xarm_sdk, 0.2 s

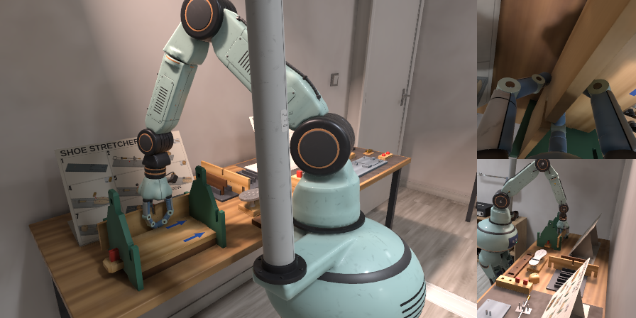R 403 205 60, 4 9 -100, -99 10 -3, 6, tips 0 -16 146, 9 5 144, -2 6 145. Base. Camera -367 546 510, 72 -63 -30, -66 -75 -1
arm.set_servo_cartesian([402.5, 204.5, 59.8, -178.4, 5.4, -95.6])
arm.set_gripper_position(38)
arm.move_thumb(0.0, -16.1, 145.9)
arm.move_index(9.3, 5.4, 144.1)
arm.move_middle(-2.4, 6.1, 144.8)
base.move(0.0, 0.0, 0.0)

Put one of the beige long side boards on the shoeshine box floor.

arm.set_servo_cartesian([402.8, 204.7, 59.7, -178.4, 5.4, -95.6])
arm.set_gripper_position(74)
arm.move_thumb(0.0, -20.1, 145.9)
arm.move_index(13.3, 7.4, 144.1)
arm.move_middle(-6.4, 8.1, 144.8)
